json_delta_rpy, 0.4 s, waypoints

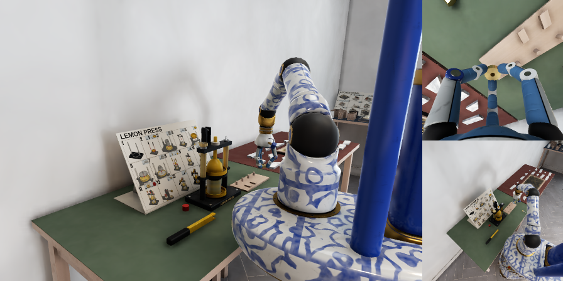R 289 -540 74, 1 0 -100, 99 11 1, 24, tips 0 -19 146, 17 9 146, -19 10 146. Base. Camera 24 691 493, 38 -89 -24, -92 -40 2

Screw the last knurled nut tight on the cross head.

{"arm": {"position": {"x": 5.2, "y": 10.4, "z": 98.7}, "rotation": {"roll": -0.2, "pitch": -0.1, "yaw": 5.4}, "grip": 0.07, "thumb": {"thumb_x": 0.0, "thumb_y": 9.2, "thumb_z": -3.9}, "index": {"index_x": -13.4, "index_y": -7.6, "index_z": -6.8}, "middle": {"middle_x": 11.5, "middle_y": -6.0, "middle_z": -5.4}}, "base": {"forward": 0.0, "left": 0.1, "turn_left": 0.0}}
